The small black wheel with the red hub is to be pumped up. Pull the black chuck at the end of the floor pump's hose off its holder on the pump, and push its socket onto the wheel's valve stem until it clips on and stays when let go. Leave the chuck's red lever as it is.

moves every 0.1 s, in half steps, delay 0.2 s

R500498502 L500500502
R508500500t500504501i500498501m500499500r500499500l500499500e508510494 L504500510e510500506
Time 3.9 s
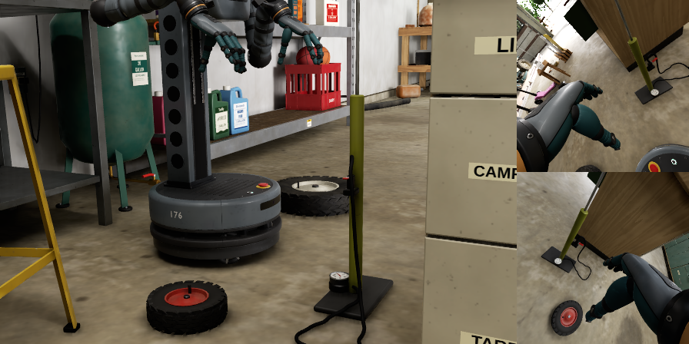C512 R478512619500600500588500453096t515488623i521606624m504606625r487607622l472604602e398474659 L530510689501600501412500548096t515512623i521394624m504394625r487393622l472396602e501507750

R522504497t500509502i500496501m500497500r500496500l500497502e522524489 L509500522e525502521
R542508493t501500500i500499500m500499500e535526469 L515498530e527502527
R564512490502500498500t500501500i500498500r500499500l500501500 L517498532e517502526
R580516486t500501500i500496500m500495500r500496500l500498501 L511500522
R588518486m500495500r500496500l500497502 L504500510
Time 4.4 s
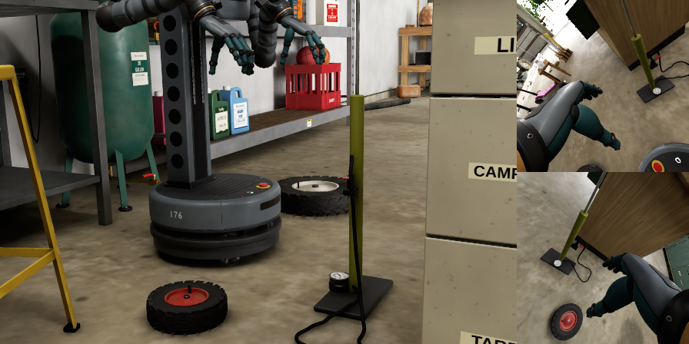C512 R488514617500600501588500453096t515492624i521603625m504605625r488603622l472602604e405478651 L533510695501600500412500548096t515512623i521394624m504394625r487393622l472396602e506507755

R590518484502500498500t500506500i500494500m500495500r500495500l500496502
R592518484i500496500m500495500r500495500l500496502
R592518484t500504500i500494500m500495500r500495500e585524462
R592518484502500496500t500505500i500495500m500495500r500495500
R592518486t500505500i500494500m500495500r500495500l500496501
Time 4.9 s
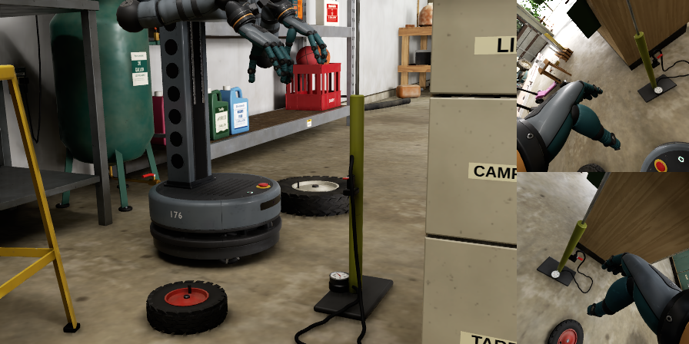C512 R513520612500600503588501453082t515499624i521594625m504597625r488596622l472597606e426480634 L534510696501600501412500548096t515512623i521394624m504394625r487393622l472396602e506508756

R594518486502500496500t500505500i500495500m500495500r500495500l500496502
R594518488t500505500i500494500m500495500r500495500l500492502
R594520488t500505500i500495500m500495500r500495500
R590518488500500496500t500505500i500494500m500495500r500495500l501493501
R586516488502500496500t500504500i500495500m500495500r500495500l500496500
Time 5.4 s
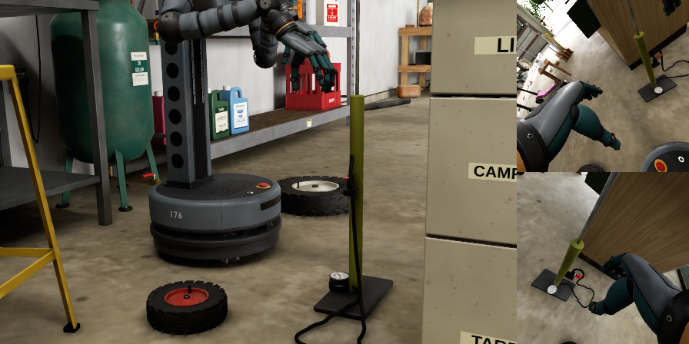C512 R539526607501600505588501453067t515506624i521586625m504589625r488588622l472588609e452487633 L534510696501600501412500548096t515512623i521394624m504394625r487393622l472396602e506508756

R568514492t500504500m500495500r500495500l500496500
R548510495t500504500m500495500r500495500
R526504501t500501500m500499500r500497500
R510500502t500512499i500493499m500497499
R502500502500500498500t500502500i500499500m500498500
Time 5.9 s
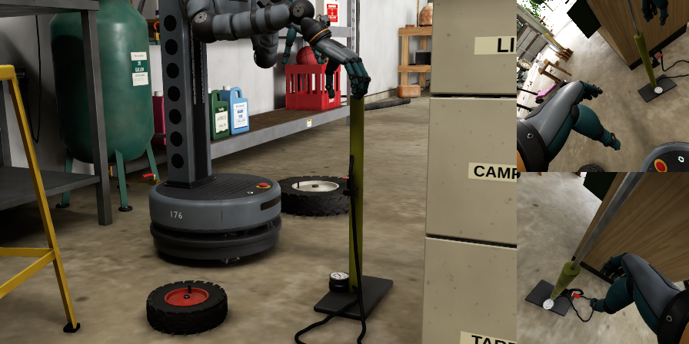C512 R555529605503600506588501453055t515511624i521581625m504583625r488581622l472583609e469486635 L534510696501600501412500548096t515512623i521394624m504394625r487393622l472396602e506508756

Rt500510499i500495500m500496500
Rt500496501i500503501m500499501
Rt500496500
R500498504m500501500
R500496504i500502500
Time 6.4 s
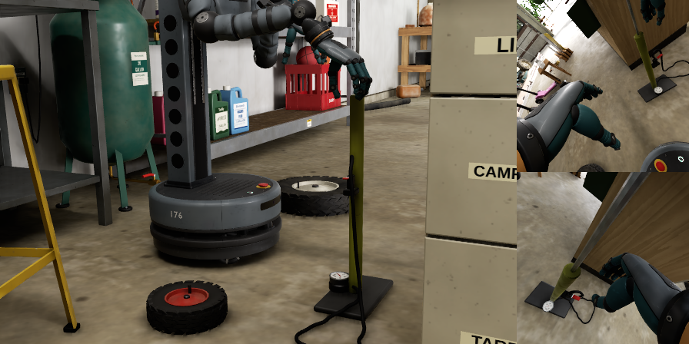C512 R555529605503600506588500453049t515516625i521579626m504580626r488581622l472583609e469486635 L534510696501600501412500548096t515512623i521394624m504394625r487393622l472396602e506508756

R498496504
hold
hold
hold
R500502502 L500504504
R500514502e504514502 L500514504e500514502
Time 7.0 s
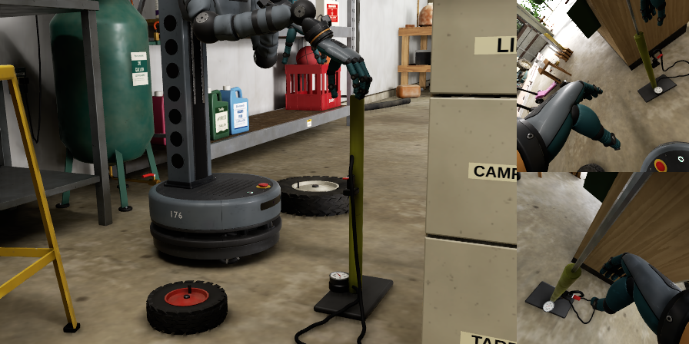C512 R555529605503600506588500453053t515513624i521581626m504581625r488581622l472583609e469487635 L534510696501600501412500548096t515512623i521394624m504394625r487393622l472396602e506508756

R500528502e504530502 L498528502e502530498
R498540502e502540500 L498540502e500540500
R500548502e502542502 L500550502e498542506
R500546502e504542502 L500548502e498542506
R500540502e502540502 L500540502e500540500
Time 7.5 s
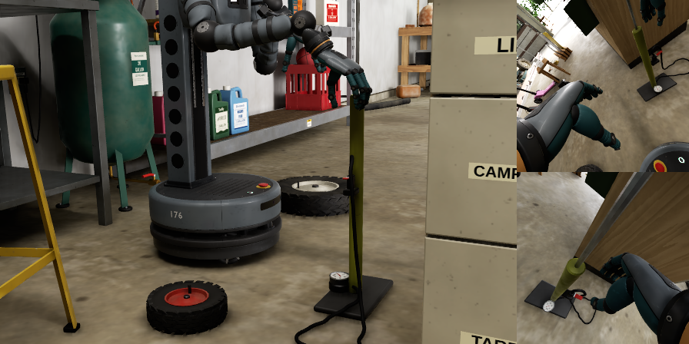C512 R555538605503600506588500453053t515513624i521581626m504581625r488581622l472583609e469495636 L534519696501600501412500548096t515512623i521394624m504394625r487393622l472396602e506516757

R498536502e502538500 L500536500e500540498
R498536502e502538500 L498536500e500538498
R500536502e502538500 L498536502e500538500
R500538502e504538500 L500538502e500538500
R500534502e502538500 L500536502e502538498
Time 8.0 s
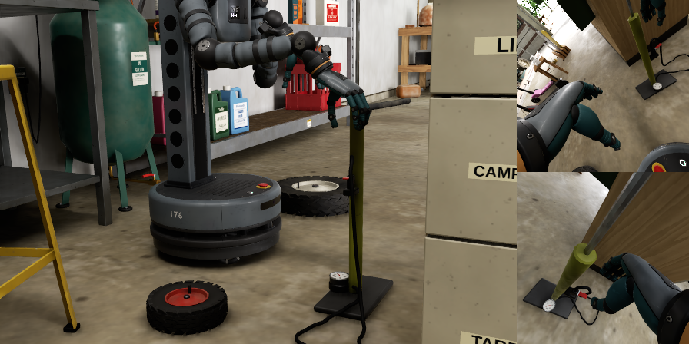C512 R555550605503600506588500453053t515513624i521581626m504581625r488581622l472583609e469506636 L534531696501600501412500548096t515512623i521394624m504394625r487393622l472396602e505527757

R498536502e502538500 L500538502e502540500
R498536500e502538500 L500538502e500540498
R500530500e502538498 L500532502e504538492
R500514502e502528498 L498516500e506528488
R500502502 Le504512492
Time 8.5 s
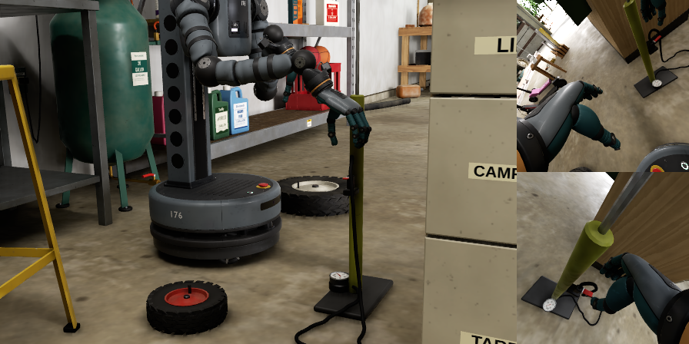C512 R555560605503600506588500453053t515513624i521581626m504581625r488581622l472583609e469517636 L534541696501600501412500548096t515512623i521394624m504394625r487393622l472396602e506538757

L500500502
hold
hold
hold
R502510506t500501500i500499500m500499500
R506524510t500503500i500497500m500498500r500497500l500498500
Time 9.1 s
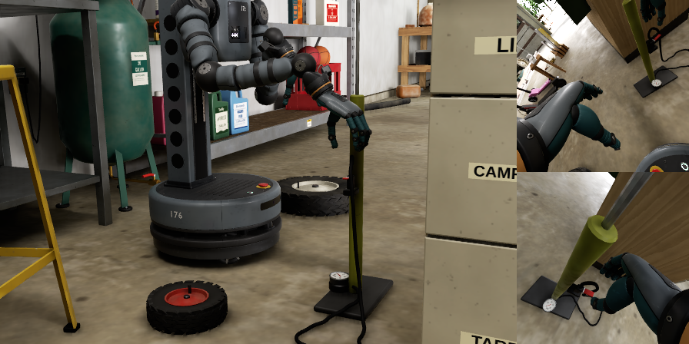C512 R555560605503600506588500453053t515513624i521581626m504581625r488581622l472583609e469518636 L534542696501600501412500548096t515512623i521394624m504394625r487393622l472396602e506539756

R508538514t500507500
R508548516t500502500m500498500r500498500l500498500
R506554514t500503500i500498500r500497500l500497500
R504552512t500510498i500493499m500496499r500495500l500494500
R502542508t500504500i500495500m500495500
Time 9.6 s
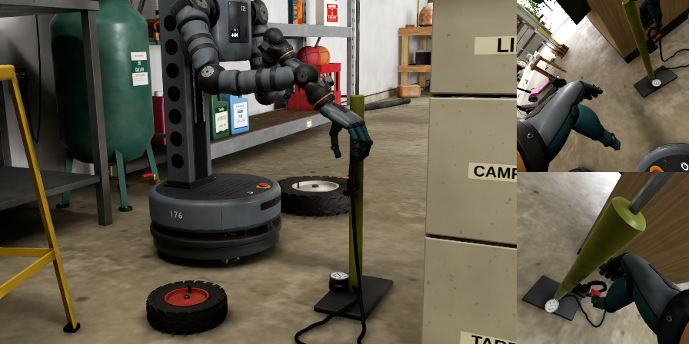C512 R557570608503600506588500453046t515517624i521578626m504578625r488579622l472581609e471521639 L534542696501600501412500548096t515512623i521394624m504394625r487393622l472396602e506539756

R502532506t500503500i500495500m500495500r500495500l500495500
R502524504t500500501i500497500m500496500r500496500
R500520504i500499500m499500500
R500512502t501511498i500494499m500498499
Rt500501500i500499500m500500501r500499500l500498500
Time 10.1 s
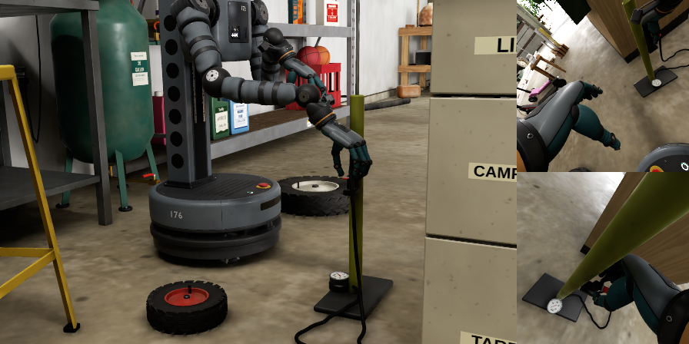C512 R558580610503600506588500453034t515522624i521571625m504572625r488572622l472574609e473523642 L534542696501600501412500548096t515512623i521394624m504394625r487393622l472396602e506539756

Rt500510498i500494499m500496500r500495500l500495500
Rt499497501i500500501m500499500r500498500l500498500
Rt499501501i500497501m500495500r500495500l501495500
Rt500500501i500497500m500495500r500495500l501495500
Ri500494500
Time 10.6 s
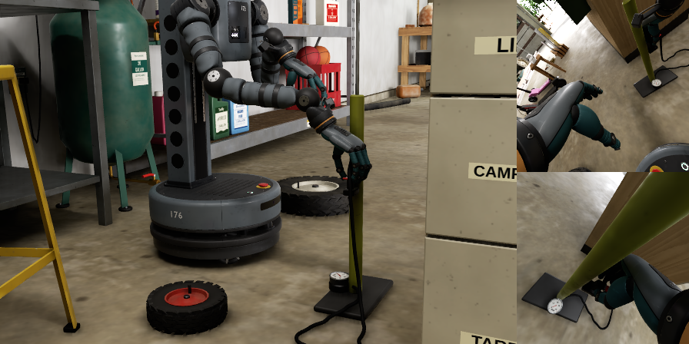C512 R558581610503600506588500453024t515529623i521567625m504570625r488568622l472570609e474523642 L534542696501600501412500548096t515512623i521394624m504394625r487393622l472396602e506539756

Rt500504500i500494500m500495500r500495500l500495500
Rt500504500m500495500r500495500l500495500
Ri500494500m500495500r500495500l500495500
Rt500504500i500498499m500495500r500495500l500495500
Rt500499500i500499499m500495500r500499500l500495500
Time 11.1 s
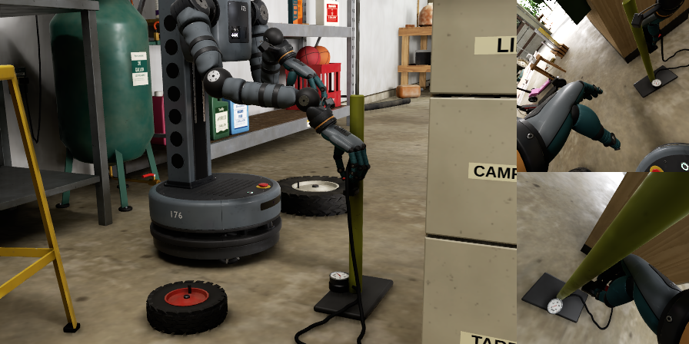C512 R558581610503600506588500453015t515531624i521561626m504562625r488560622l472562609e474523642 L534542696501600501412500548096t515512623i521394624m504394625r487393622l472396602e506539756

Rm500495500l500495500
Rt500507498i500495499m500499499r500498499
Rt501518495i500489497m500496498r500497499
Rt503527490i499484495m501494497r500496498
Rt503529488i499484493m501493496r500496498l501498499
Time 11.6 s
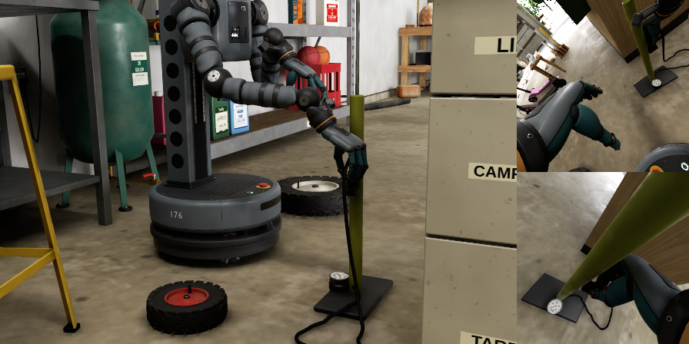C512 R558581609504600506588500453012t515532624i521559626m504559626r488559622l472556609e474523642 L534542696501600501412500548096t515512623i521394624m504394625r487393622l472396602e506539756

Ri499483493m501492496
hold
R498498502500500500500
Rt503528488i498483494
hold
R500496502
R500488502
R498476500
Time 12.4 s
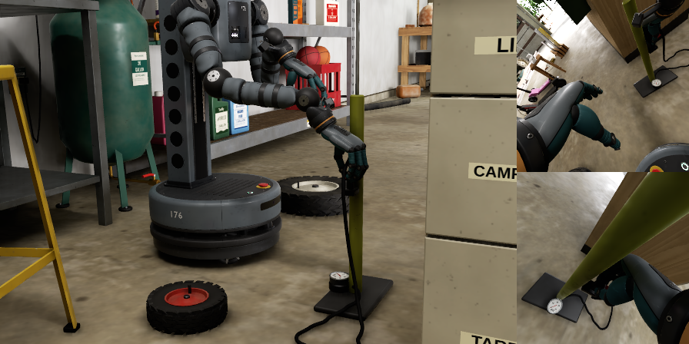C512 R558581609503600506588500453010t516534624i521559626m505559625r487558622l472555609e474522642 L534542696501600501412500548096t515512623i521394624m504394625r487393622l472396602e506539756

R488462490
R473460479
R447468471
R423480468
R409494478500502500500
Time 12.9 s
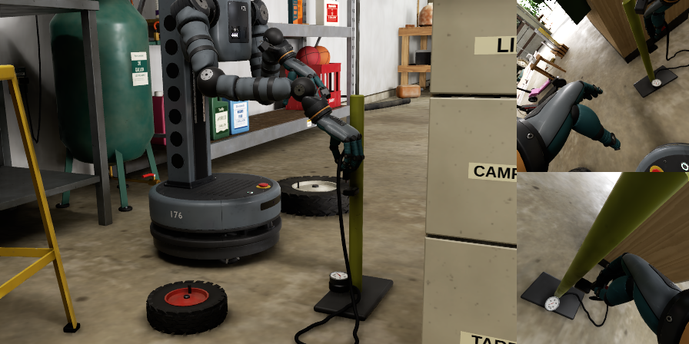C512 R551573605504600506588500453010t516534624i521559626m505559625r487558621l473555609e466522638 L534542696501600501412500548096t515512623i521394624m504394625r487393622l472396602e506539756

R402506492
R402514502500502502500
R402518506500502502500
R404518506500502500500
R402518506500502500500
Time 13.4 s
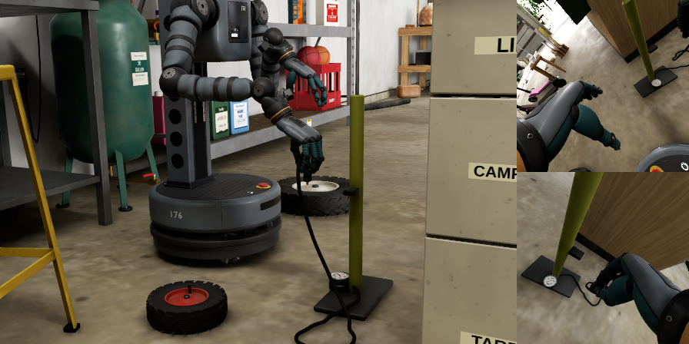C512 R524575603503600506587500451010t516534624i521559626m505559625r487558621l473555609e440521636 L534542696501600501412500548096t515512623i521394624m504394625r487393622l472396602e506539756

R402518506
R402518506502502502500
R402518506500504502500
R402518506
R402520506500502500500
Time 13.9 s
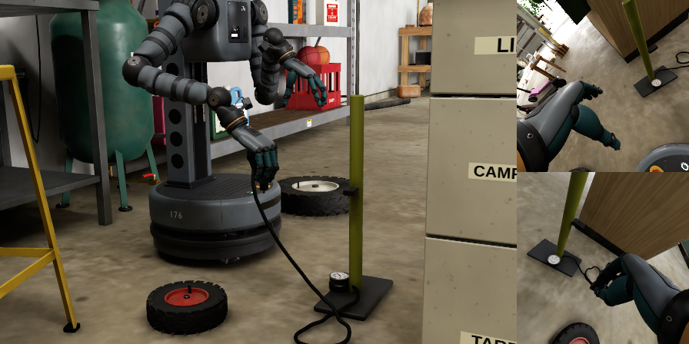C512 R497580604504600506586500449010t516534624i521559626m505559625r487558621l473555609e417511640 L534542696501600501412500548096t515512623i521394624m504394625r487393622l472396602e506539756

R402520506
R402524508502502502500
R406528508
R416536504500502502500e482476506
R426542500498504502500e483528542
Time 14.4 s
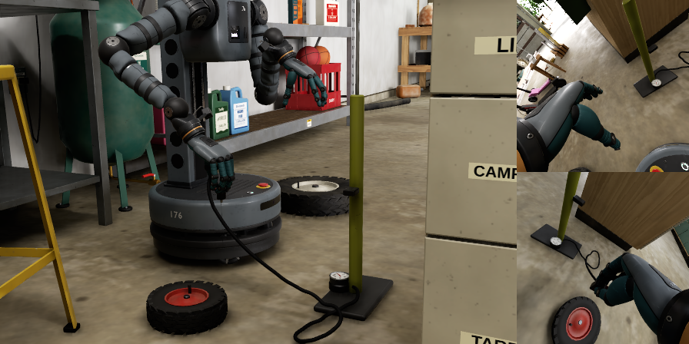C512 R470587605504600506585500448010t516534624i521559626m505559625r487558621l473555609e404497642 L534542696501600501412500548096t515512623i521394624m504394625r487393622l472396602e506539756

R436552500e488566566
R446562503
R458560503
R474544501
R488526502
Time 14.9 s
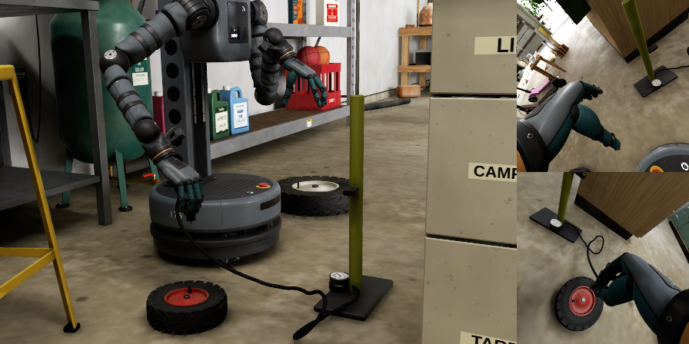C512 R454602605504600506584500446010t516534624i521559626m505559625r487558621l473555609e404512656 L534542696501600501412500548096t515512623i521394624m504394625r487393622l472396602e506539756

hold
R498500500
R500498500500500500500
R500498500
hold
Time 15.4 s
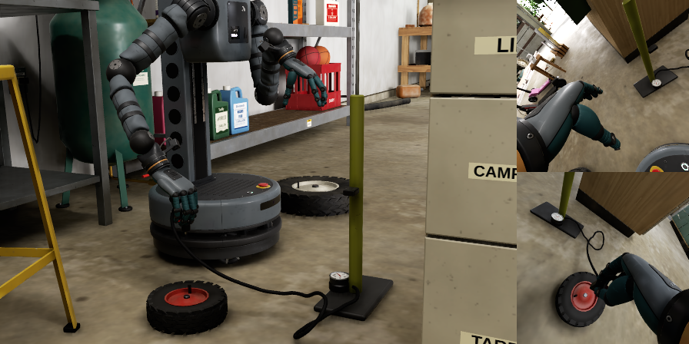C512 R452606605503600506584500446010t516534624i521559626m505559625r487558621l473555609e406515657 L534542696501600501412500548096t515512623i521394624m504394625r487393622l472396602e506539756

hold
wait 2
R500502502 L500502502
R500514502e500514498 L500514502e498514500
R500530502e500530498 L500532502e498532500
R500542500e502544500 L498544502e498542502
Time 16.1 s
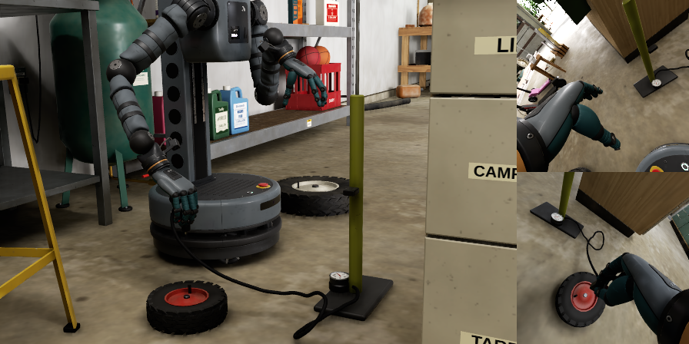C512 R452606605503600506584500446010t516534624i521559626m505559625r487558621l473555609e406517657 L534542696501600501412500548096t515512623i521394624m504394625r487393622l472396602e506540756

R500550500e508552502 L498552500e496544508
R498546500e506548502 L500548500e498542506
R500538500e500540500 L500538502e500540500
R500536500e498538498 L500536502e500540498
R500536500e500538498 L500538500e500540498
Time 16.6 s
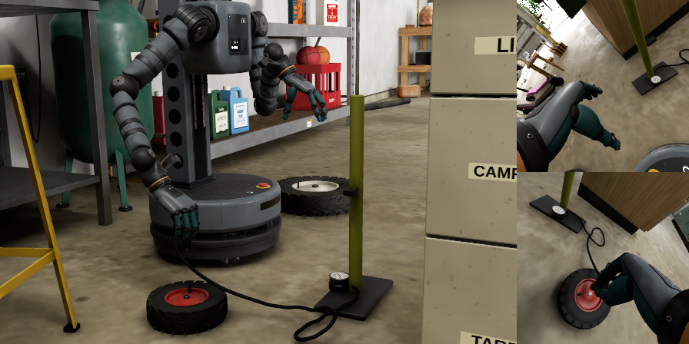C512 R452619605504600506584500446010t516534624i521559626m505559625r487558621l473555609e407529658 L534555696501600501412500548096t515512623i521394624m504394625r487393622l472396602e506552757

R500536500e500540500 L500538500e500538500
R500532500e496534500 L500532502e502538494
R500518500e490522498 L500518502e506532488
hold
hold
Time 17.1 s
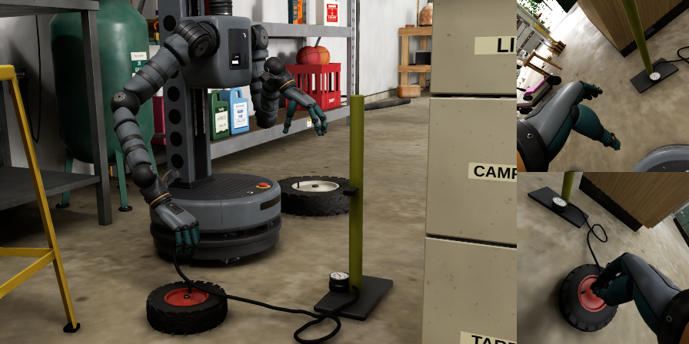C512 R452629605503600506584500446010t516534624i521559626m505559625r487558621l473555609e406539657 L534565696501600501412500548096t515512623i521394624m504394625r487393622l472396602e506563756

hold
R500500502
hold
R500508500
R500522500500500498500
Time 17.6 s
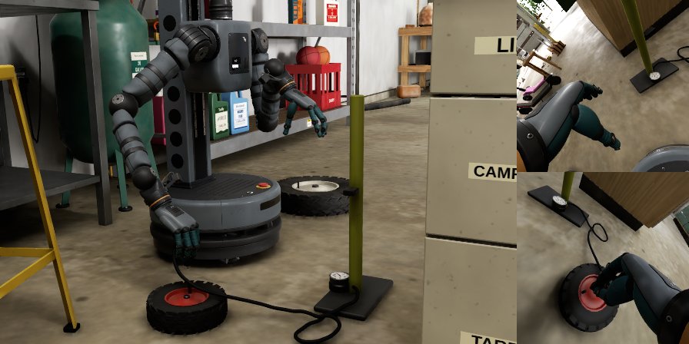C512 R452629605503600506584500446010t516534624i521559626m505559625r487558621l473555609e406538657 L534565696501600501412500548096t515512623i521394624m504394625r487393622l472396602e506563756

R500534502
R500540502500500498500
R500540502500500498500
R500530502500500498500
R500520502
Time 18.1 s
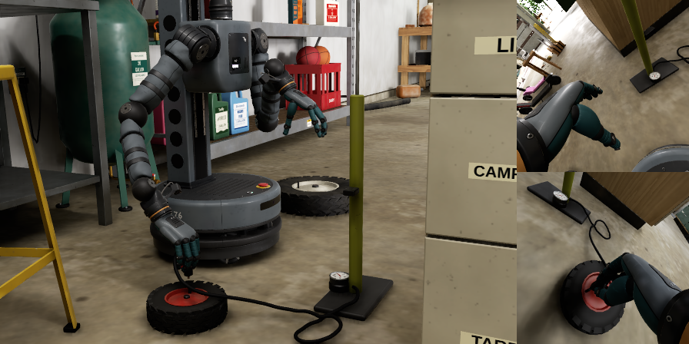C512 R452638606505600506584499446010t516534624i521559626m505559625r487558621l473554609e414547659 L534565696501600501412500548096t515512623i521394624m504394625r487393622l472396602e506563756

R500516500
R500514500
R500512500
R500510502
hold
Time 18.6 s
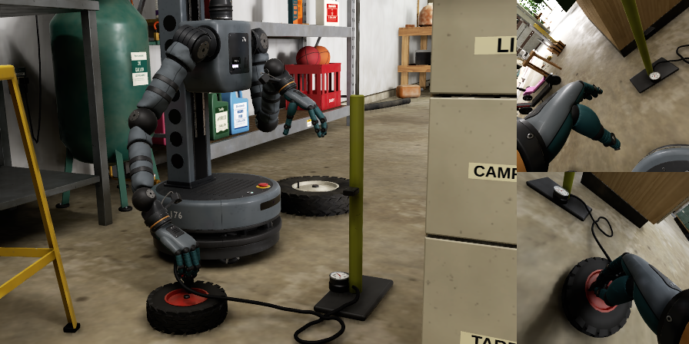C512 R452642605506600506584498446010t516534624i521559626m505558625r487557621l473554608e419550659 L534565696501600501412500548096t515512623i521394624m504394625r487393622l472396602e506563756

hold
hold
R500506504
R500502504
R500498502
R500496502
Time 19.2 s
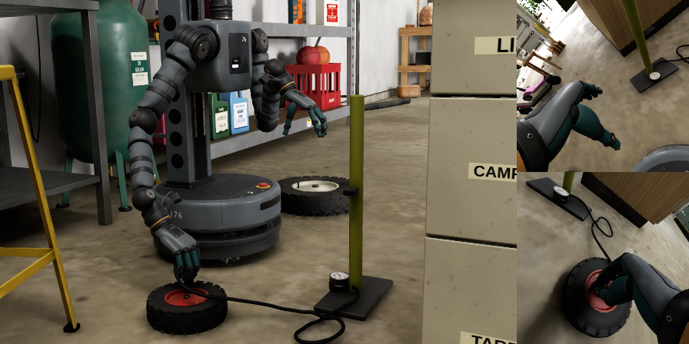C512 R452642605506600506584498446010t516534624i521559626m505558625r487557621l473554608e418550659 L534565696501600501412500548096t515512623i521394624m504394625r487393622l472396602e506563756

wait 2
Rl500501500
Rt501520492i499489495m500497498r500502500l499504501
Rt500502498i500502498m499506500r500505500l499512501
Rt499490500i500512499m500510500r500510500l500517501
Rt499487500i500512499m500511500r501511500
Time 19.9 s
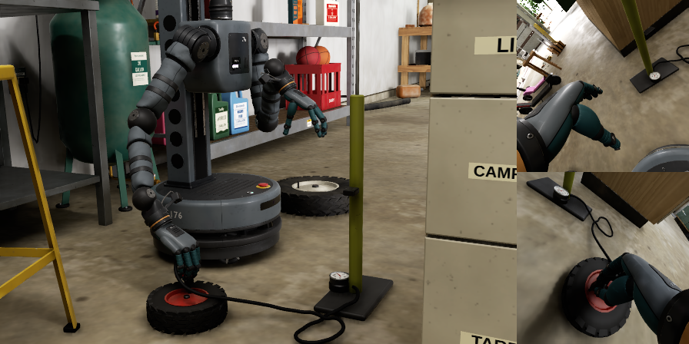C512 R452642606506600506584499446011t516534624i521560626m504560625r487559621l472559609e418549659 L534565696501600501412500548096t515512623i521394624m504394625r487393622l472396602e506563756

Rt499487501i500511501m500509501r500510500l501509500
Rt500494500i500504500
Rt500499500m500502500
R498496500t500499500i500501500m500502500r500503500l500503499
R498484500l500504499
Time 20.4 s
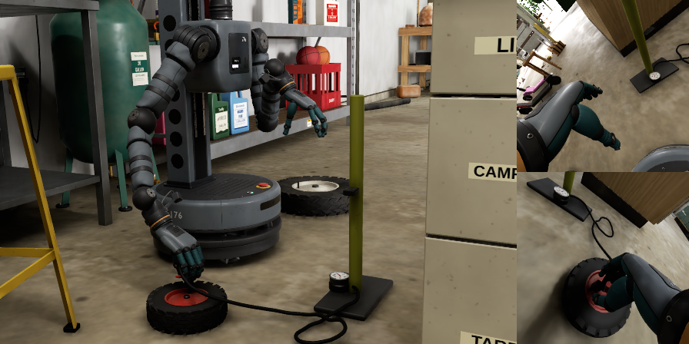C512 R452642606506600506584499446036t515521624i521572625m504572625r487572621l473574610e418549659 L534565696501600501412500548096t515512623i521394624m504394625r487393622l472396602e506563756

R498472498t500497500i500503500m500503500r500503500l500505499
R498464498t500496500i500504500m500504500r500504500l499506500
R498456498t500498500i500502500m500503500r500502500l499504500
R498444500t500495500i500505500m500505500r500505500l500505500e454456493
R500430502t500498500i500502500m500502500r500502500l500501500e448442491
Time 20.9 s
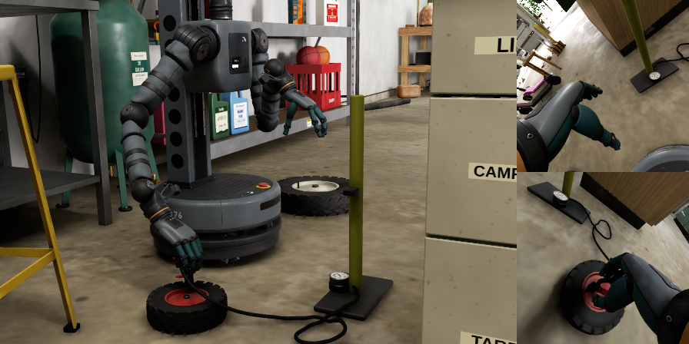C512 R452634605505600506584499446043t515518624i521576625m504576625r487577621l472581609e411544659 L534565696501600501412500548096t515512623i521394624m504394625r487393622l472396602e506563756

R502422514t500494500i500506500m500506500r500506500l500504500e446430495
R501418526t500498500i500502500m500502500r500502500l500500501e446420495
R503420538t500494500i500506500m500506500r500506500l500503500e452424507
R505428542500500498500t500498500i500502500m500501500r500502500l500501500e461446525
R501444534t500496500i500504500m500504500r500504500l500502500e473472535
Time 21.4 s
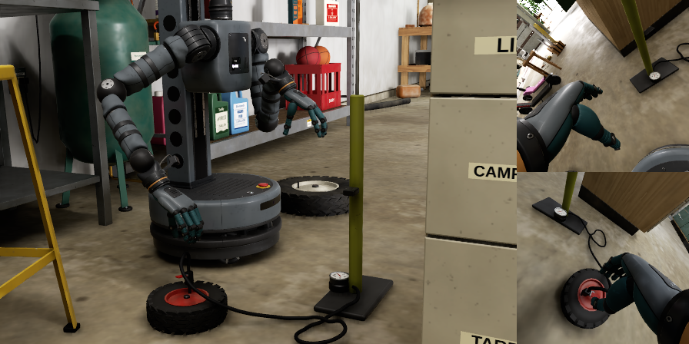C512 R452613610505600506584499446054t515513624i521581625m504581625r487582621l473584609e396524658 L534565696501600501412500548096t515512623i521394624m504394625r487393622l472396602e506563756

R499462522e485492534
R500482510l500501500e493500522
Rl500502500
hold
R500498500l500501500
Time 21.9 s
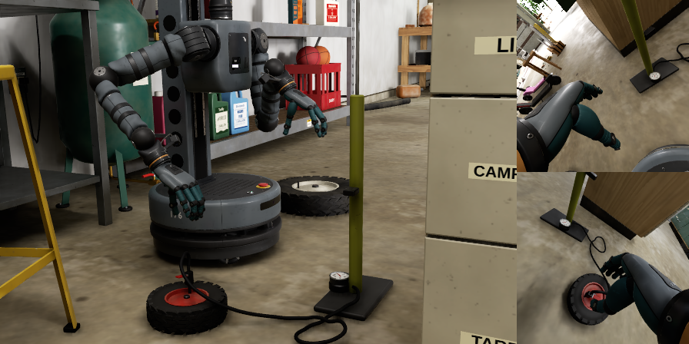C512 R452604616506600506584498446061t515509624i521585625m504585625r487585621l472587609e392520665 L534565696501600501412500548096t515512623i521394624m504394625r487393622l472396602e506563756

hold
hold
hold
hold
hold
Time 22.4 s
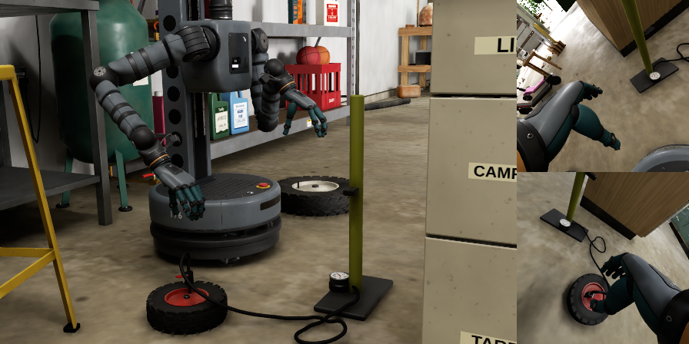C512 R452604616506600506584498446061t515509624i521585625m504585625r487586621l473588609e392520664 L534565696501600501412500548096t515512623i521394624m504394625r487393622l472396602e506563756

hold
hold
hold
hold
hold
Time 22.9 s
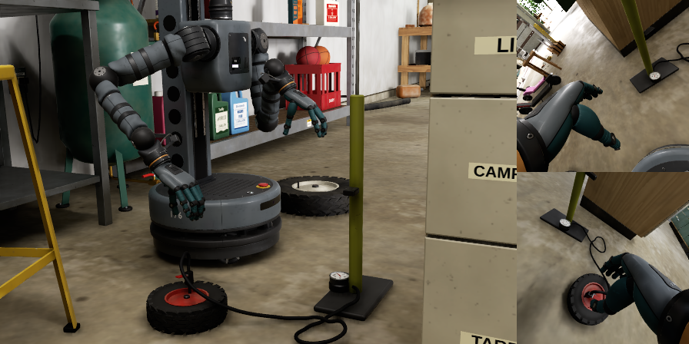C512 R452604616506600506584498446061t515509624i521585625m504585625r487585621l473588609e392520664 L534565696501600501412500548096t515512623i521394624m504394625r487393622l472396602e506563756

done
